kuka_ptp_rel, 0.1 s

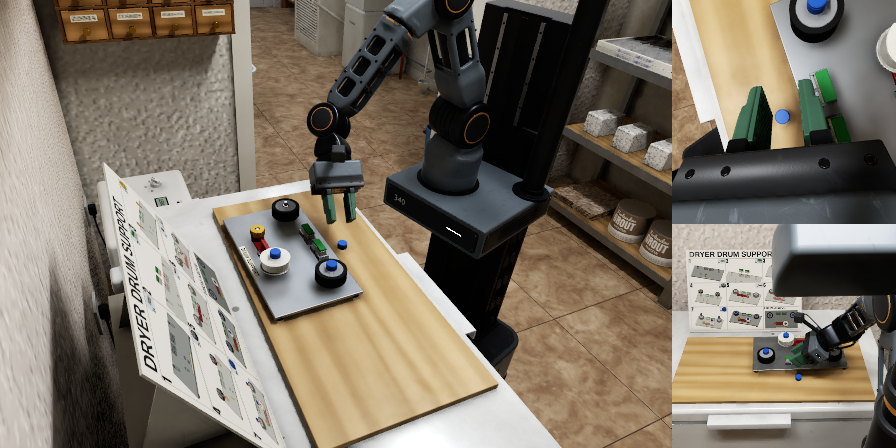R joints 11 16 125 68 48 52, 481 49 96, 35 63 -69, 89 -45 4, 28. Torso joints 458. Camera 1056 629 657, -57 -58 -58, -74 67 6

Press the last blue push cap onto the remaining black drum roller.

PTP_REL {A1 0.19, A2 0.49, A3 0.37, A4 0.11, A5 0.41, A6 -1.06}
